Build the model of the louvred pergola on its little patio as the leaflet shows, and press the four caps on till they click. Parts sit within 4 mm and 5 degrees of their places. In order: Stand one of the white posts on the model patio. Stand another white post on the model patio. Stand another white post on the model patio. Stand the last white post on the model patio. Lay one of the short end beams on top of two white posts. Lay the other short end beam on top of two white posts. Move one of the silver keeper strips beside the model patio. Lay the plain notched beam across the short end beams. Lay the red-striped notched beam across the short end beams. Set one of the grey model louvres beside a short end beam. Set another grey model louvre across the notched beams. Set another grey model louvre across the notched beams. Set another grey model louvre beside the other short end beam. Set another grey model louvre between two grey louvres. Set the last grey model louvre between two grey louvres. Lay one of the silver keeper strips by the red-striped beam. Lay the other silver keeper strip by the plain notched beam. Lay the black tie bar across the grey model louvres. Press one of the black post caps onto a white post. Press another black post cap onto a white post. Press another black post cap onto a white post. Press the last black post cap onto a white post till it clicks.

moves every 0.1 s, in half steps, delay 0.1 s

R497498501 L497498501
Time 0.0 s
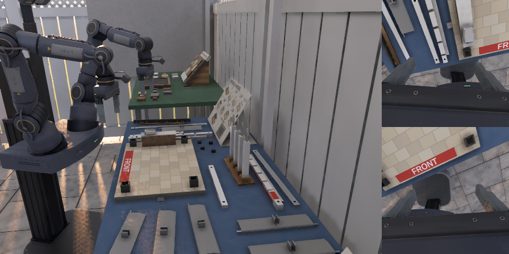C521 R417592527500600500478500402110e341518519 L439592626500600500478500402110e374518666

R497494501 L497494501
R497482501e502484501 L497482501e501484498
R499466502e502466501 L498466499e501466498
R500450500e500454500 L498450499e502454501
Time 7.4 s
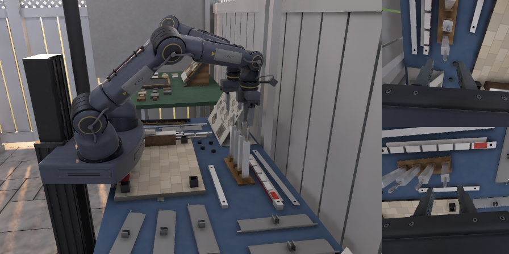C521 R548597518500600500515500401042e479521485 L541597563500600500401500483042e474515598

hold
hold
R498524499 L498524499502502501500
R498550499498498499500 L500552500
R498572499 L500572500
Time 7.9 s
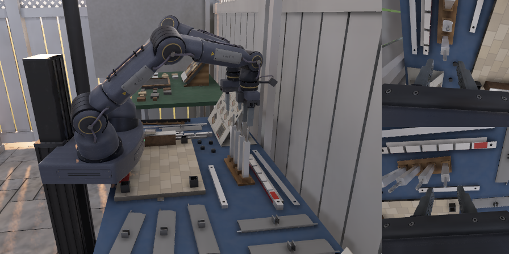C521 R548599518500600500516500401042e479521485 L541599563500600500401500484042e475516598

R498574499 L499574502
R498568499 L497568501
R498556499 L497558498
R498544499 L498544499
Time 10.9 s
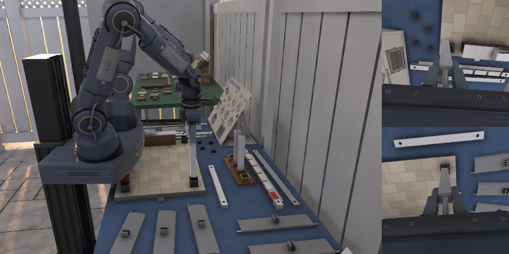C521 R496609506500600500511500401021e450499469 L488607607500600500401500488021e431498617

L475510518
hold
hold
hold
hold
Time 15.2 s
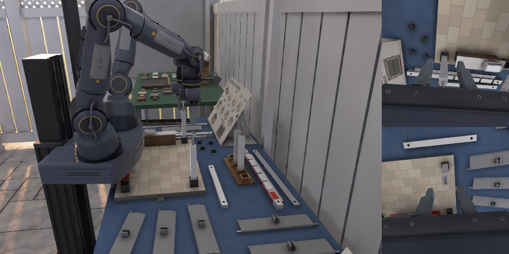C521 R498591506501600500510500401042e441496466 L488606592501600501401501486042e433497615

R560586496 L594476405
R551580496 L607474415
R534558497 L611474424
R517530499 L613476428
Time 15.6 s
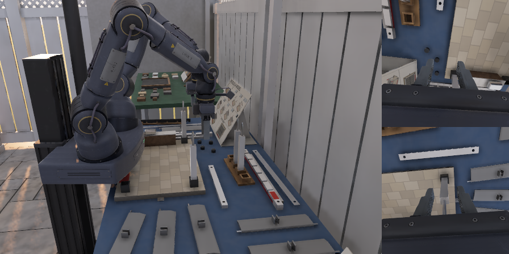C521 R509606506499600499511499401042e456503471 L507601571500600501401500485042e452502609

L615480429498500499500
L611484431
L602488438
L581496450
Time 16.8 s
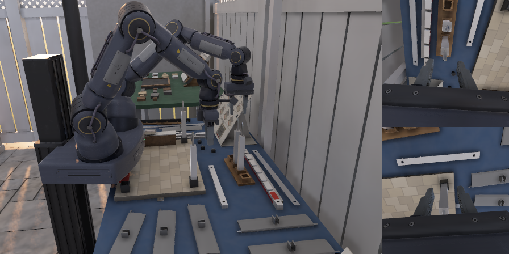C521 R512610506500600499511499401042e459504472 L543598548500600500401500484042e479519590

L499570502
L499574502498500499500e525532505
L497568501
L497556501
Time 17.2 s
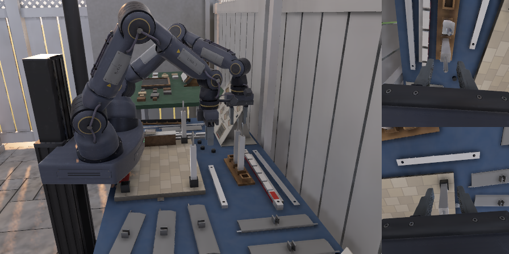C521 R512610506500600499511500401042e459504472 L544610548500600500401500484042e483524590

L497544498
L498534499500500500460
L499520502500500500460
L499508502500500500460
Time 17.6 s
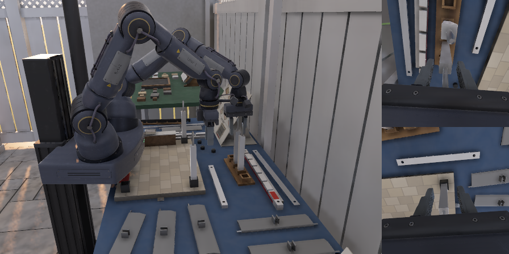C521 R512610506500600499511499401042e459504472 L543621548500600499401500484042e486528590

hold
L498498499500500500462
hold
hold
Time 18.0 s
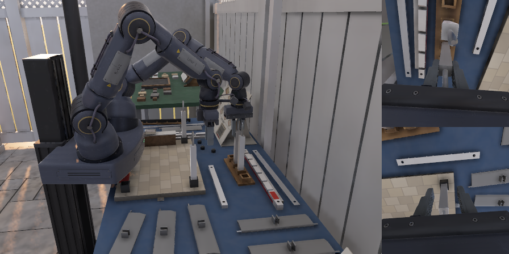C521 R512610506500600499511499401042e459504472 L544622548500600499401500484021e486529590

hold
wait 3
R504496470500502500500 L497474501
R510492436500506500500 L496452500
R514488402500512500500 L480438495501498498500
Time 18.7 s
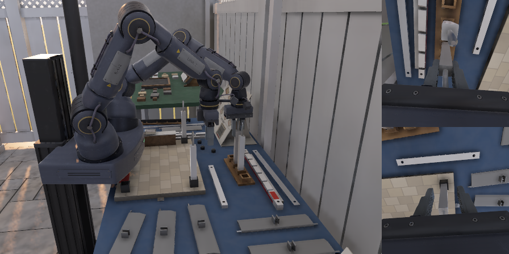C521 R512610504500600499511499401042e459504471 L544621548500600499401500484021e486528590

R517486385501514498500 L457438491500494500500
R520486372500516500500 L425432485500490500500
R521486371500516500500 L399428482500486500500
R522486373498514499500 L387428479500478500500
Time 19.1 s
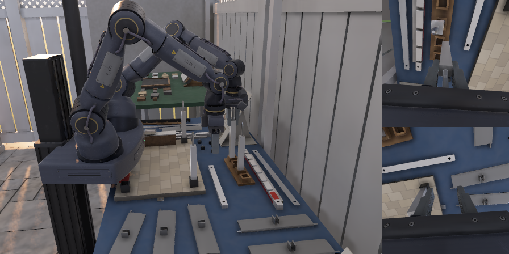C521 R516608481500600500501500400042e454504462 L536608547500600499402500480021e478518592

R522486369498514499500 L382428479499470502500
R522484369498516499500 L385432478499470502500
R522486369500516500500 L393436480499474502500
R521486371500516500500 L414450484502480501500
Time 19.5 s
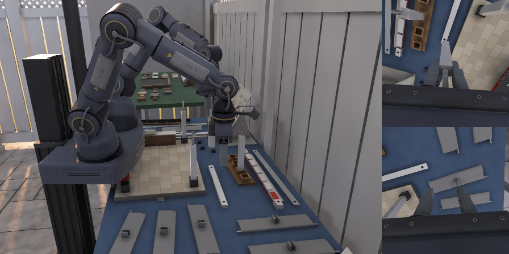C521 R520605454500600500491500400042e453506454 L513593543501600499407501463021e461504595

R522488373500514500500 L439466489502486501500
R522488378498514499500 L468482495
R520488388498514499500 L488492500
R514488413498510499500
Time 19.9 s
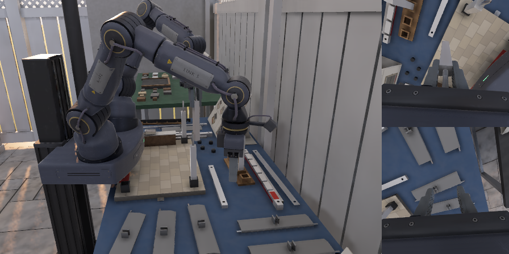C521 R525603428499600500480500402042e456512447 L500586540501600500412501453021e452499596

R508492440498508499500
R501496470
R499496490
hold
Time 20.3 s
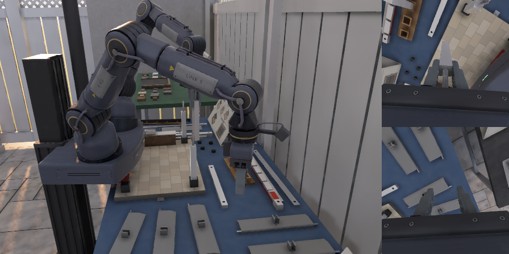C521 R527602414500600500474500403042e459516443 L500586540500600500412500453021e452499596

hold
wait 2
R498498503
R499498506 L498498503
hold
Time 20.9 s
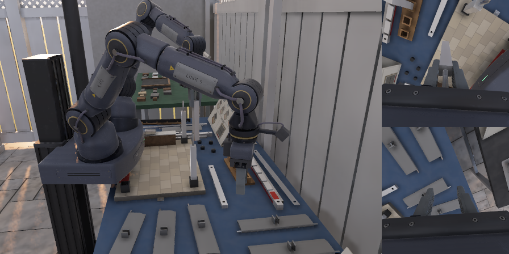C521 R527601414500600499474499403042e459516443 L500586540500600500411500453021e452499596

hold
hold
B499500500
B490499500
B476497500
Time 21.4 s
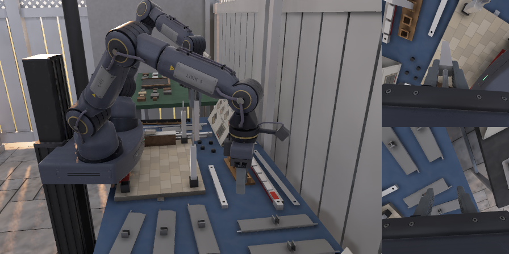C521 R527601414500600499474499403042e459516443 L500586540500600500411500453021e452499596

R493494500501500498500 B465495500
B463495500
R497498501 B473496500
B488499502
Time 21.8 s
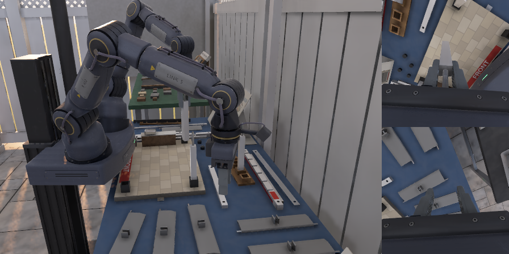C521 R514601413500600500474500403042e446516442 L487585539501600500411501453021e439499595

L511504504499498502500 B496505510
B494513523
B488521537
B482528550
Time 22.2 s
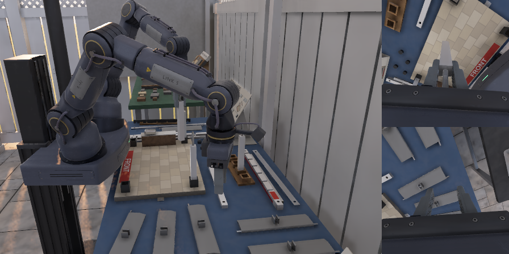C521 R515602418500600500477500403042e445516445 L484586543500600500413500450021e434499598

B477533560
B474537569
B471541577
B470543580
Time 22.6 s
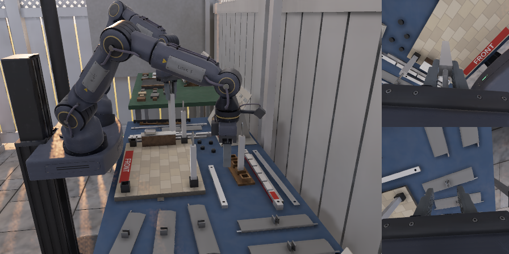C521 R522601454500600500493500400042e450516469 L471586572500600500423500437021e413499618

B470542579
L497498498 B471541578
B472539574
B476535565
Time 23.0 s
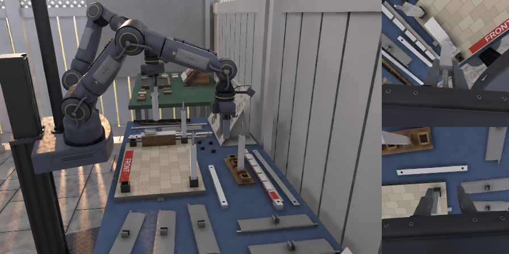C521 R524601505500600500516500401042e450516503 L448586608500600500439500421021e381499640

B479531557
B484524545
B489517532
B494509517
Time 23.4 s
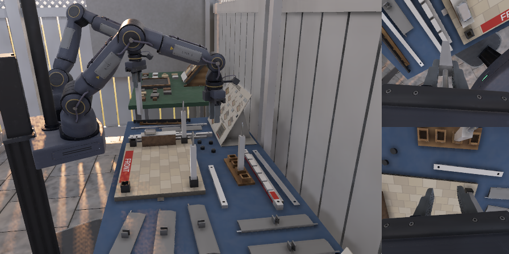C521 R518601541500600500532500405042e445516527 L425586631501600500453500412021e354499651

B502502506
B515493500
B529486499
B535483500
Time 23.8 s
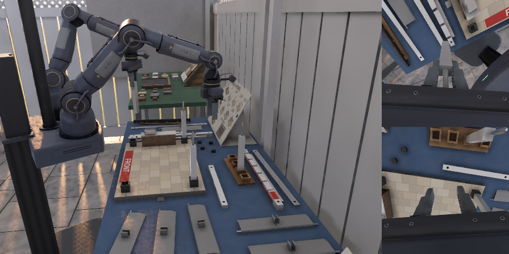C521 R518601548501600500535500406042e446516532 L422586634501600500455500410021e352499653

B531486500
B518492500
hold
hold
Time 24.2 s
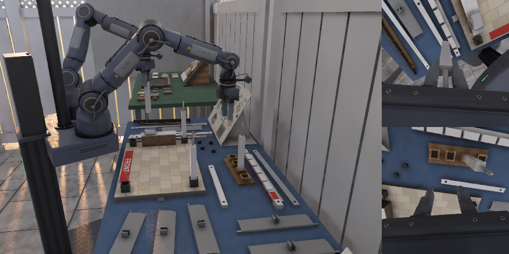C521 R533602550500600500535500406042e459516534 L438587637500600500455500410021e365499655

hold
hold
hold
hold
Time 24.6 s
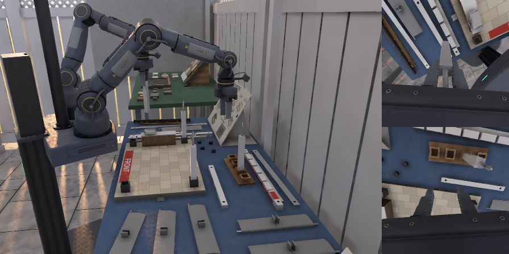C521 R531601550500600500535500406042e459516534 L436586636501600500455500411021e364499654

hold
R514482476500508500500 L481508482500492500500
R538468453500518500500 L462520461500482500500
R556466433500524500500 L446532438500472500500
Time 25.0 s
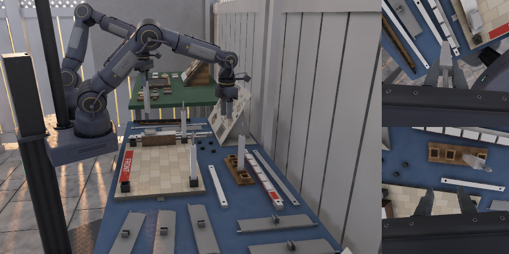C521 R532600548500600500533500406042e459516534 L435587635500600500457500410021e364499654

R561476429500524500500 L438540424500464500500
R550494444500518500500 L439550410500458500500
R528510468498510499500 L449554409500458500500
R510510487 L466558412500456500500
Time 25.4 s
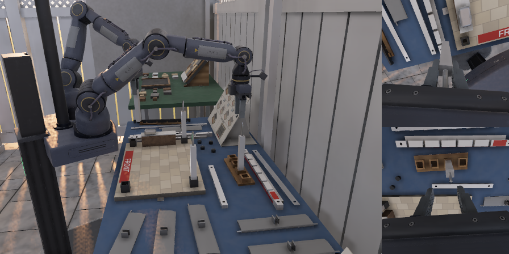C521 R544596535500600500518500402042e466525532 L424595621501600501480501402021e362496649

L484556425500458500500
L493548445498468499500
L497540466498480499500
L499522486
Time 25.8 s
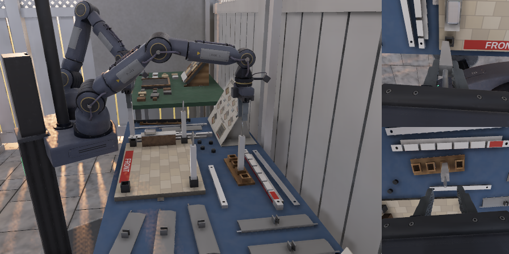C521 R546598533500600499517499401042e468527532 L420607605500600501507501400021e371497640

hold
L497498501
hold
hold
L498502499
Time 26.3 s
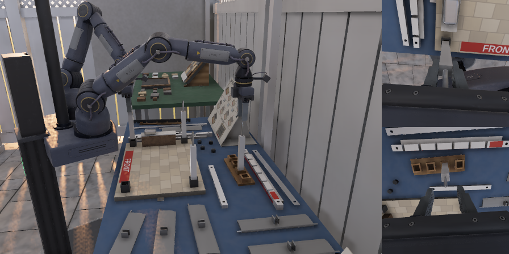C521 R546597533500600499517499401042e468527532 L420610603501600500511500401021e374497638

L500504500500498500500
L500508500
L497510501
L497510501
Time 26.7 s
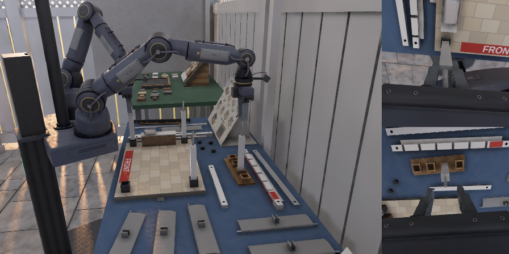C521 R546597533500600499517499401042e468527532 L420611603501600500512500401021e375498638

L497510501
L497510501
hold
hold
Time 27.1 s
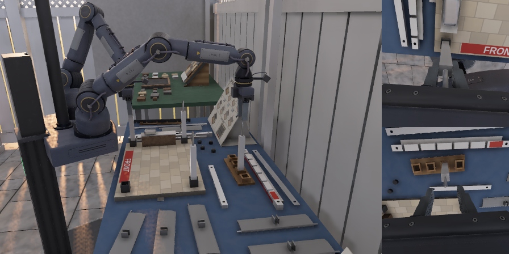C521 R546597533500600499517499401042e468527532 L420613603501600500512500401021e377498637

hold
R497524501503500499500 L497520501
R500550500 L497540501500500500521
R500572500 L497534501
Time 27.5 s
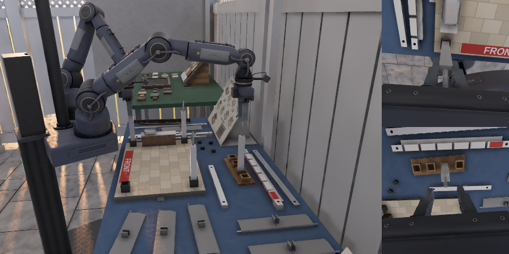C521 R546599533500600500517500401042e468527531 L420615603501600500512500401021e378499637

R497574501 L497514501
R495566501
R496556500
R497544501 L497498501
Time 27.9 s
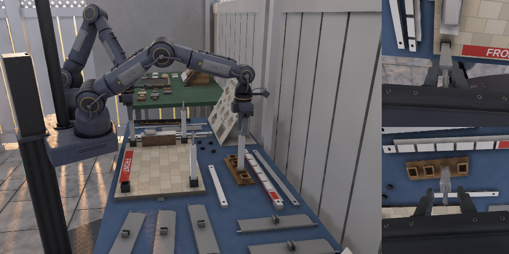C521 R546614533500600501517501401042e470532531 L420620603500600500512500401021e381500635

R497534501500500500460
R497520501500500500460
R498508499500500500460
hold
